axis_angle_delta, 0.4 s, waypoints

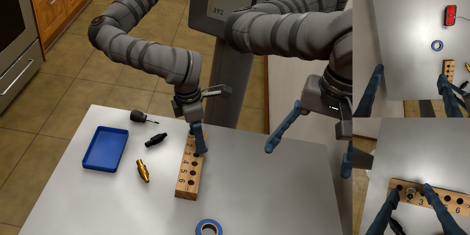R 460 76 67, -16 20 -97, 77 64 0, 57. L 589 340 281, 0 0 -100, 11 -99 0, 124. Camera 1099 304 759, -67 -31 -68, -48 88 7

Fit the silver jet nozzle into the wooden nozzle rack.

right position: -0.1 0.0 -0.1; rotation: -0.14 0.53 0.84 0.7; gripper: 1.7
left position: 0.0 0.0 0.0
